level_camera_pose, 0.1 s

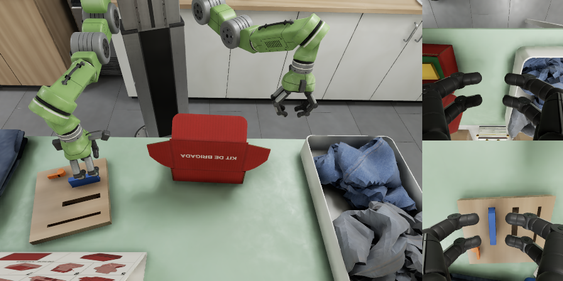R -348 679 438, 1 100 1, 27 0 -96, 35, tips 19 -25 131, 18 25 130, -18 26 131, -18 -25 130. L 271 601 595, 0 97 -24, 100 0 -2, 30, tips 18 23 131, 18 -23 130, -18 -23 130, -18 23 131. Base. Camera 1590, 2 78 62, 100 -3 0
R413670360501600501527500404035t500500500i500500500m500500500r500500500 L568650399500597476600500498030t500500500i500500500m500500500r500500500 B500500500

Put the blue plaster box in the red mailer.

R403672357500600500529500404035m500500499 Lt500499500r500499500
